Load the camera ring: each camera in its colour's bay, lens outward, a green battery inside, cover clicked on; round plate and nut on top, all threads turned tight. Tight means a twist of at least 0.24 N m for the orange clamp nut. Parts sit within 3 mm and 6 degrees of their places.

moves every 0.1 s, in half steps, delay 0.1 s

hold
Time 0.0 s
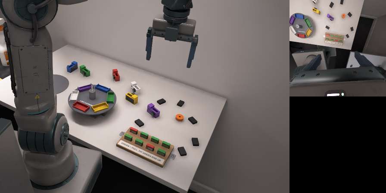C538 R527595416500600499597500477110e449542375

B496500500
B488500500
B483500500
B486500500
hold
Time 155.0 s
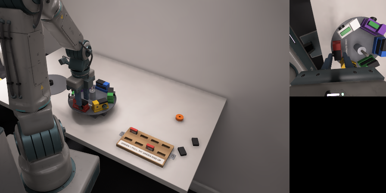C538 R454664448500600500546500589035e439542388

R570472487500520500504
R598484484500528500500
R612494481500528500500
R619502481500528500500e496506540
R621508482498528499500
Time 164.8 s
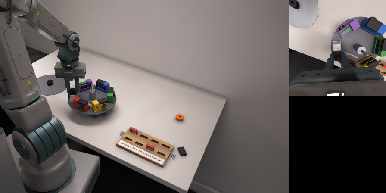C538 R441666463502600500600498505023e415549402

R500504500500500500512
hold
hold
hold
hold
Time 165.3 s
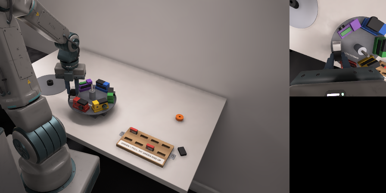C538 R440667463502600500600498505035e414549402

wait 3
R503484499
R512468496500502500500
R539462484500514500500e525484471
R568468472500526500518e531486474
R594480460500534500500
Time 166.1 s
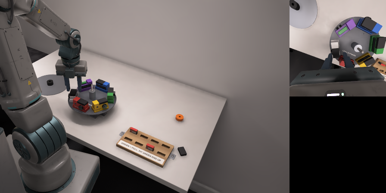C538 R447660460502600500600498497040e419547397

R613490453500536500500
R625496449500536500500
R625500449500536500500e530498517
R625504449498536499500e523504531
R622508450498536499500e523510546
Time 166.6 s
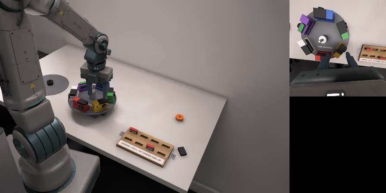C538 R477659447501600500594499466053e429545398

R624512451500536500500e531514555
R625514449501536498500
R623518448499536497500
R622520450498536499500
R622522450500536500500
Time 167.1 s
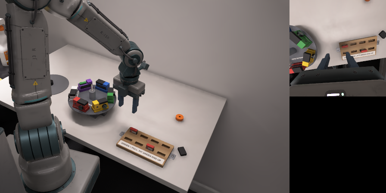C538 R507663433501600499579499438053e441550413

R624524451501536498500e582542569
R623528448501536498500e590548564
R620532449498536499500e598554558
R619538450500536500500e606558546
R613544453500536500500
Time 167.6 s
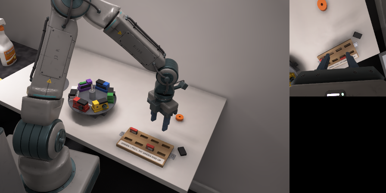C538 R538670420500600499555499417053e465563428

R594552460501536498500
R572554470499534497500
R541546484499532497500
R519534493500530500500
R506518499500518500500
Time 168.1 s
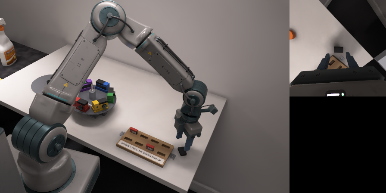C538 R553682413500600498531498405053e482575433

R503508499
hold
hold
hold
R498504499
R499512497500502500500
